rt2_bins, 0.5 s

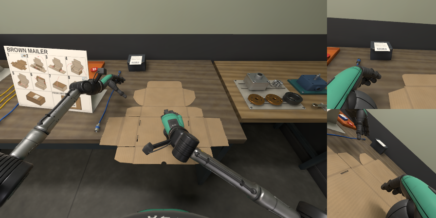R 432 -13 57, 35 5 -94, 91 21 35, 96, tips 15 -12 123, 21 102 126, 4 106 125, -13 107 122, -28 104 102. L 663 207 94, 25 -63 -74, -96 -24 -12, 96, tips 15 12 123, 21 -106 124, 4 -106 126, -13 -107 122, -28 -104 102. Base. Head 0 46. Camera 94 0 552, 67 0 -74, 0 -100 0

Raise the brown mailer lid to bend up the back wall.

0 117 142 97 129 120 134 0 128 128 128 128 128 128 128 128 128 128 128 128 128 128 128 149 129 103 89 118 139 0 128 128 128 128 128 128 128 128 128 128 128 128 128 128 128 128 128 128 128 128
